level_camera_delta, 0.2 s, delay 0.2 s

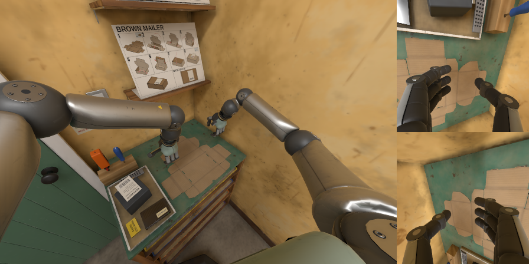R 86 532 640, -29 88 38, 57 48 -67, 46, tips 0 -33 145, 23 31 147, 0 31 147, -23 31 147. L -164 529 432, -27 92 27, -60 -38 70, 45, tips 0 32 145, 23 -31 147, 0 -31 147, -23 -31 147. Base. Head -16 41. Camera 1562, 0 66 75, 100 0 0

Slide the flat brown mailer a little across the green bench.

R501541500500500500501t500500500i500500500m500500500r500500500 L500541499t500500500i500500500m500500500r500500500 B500500500
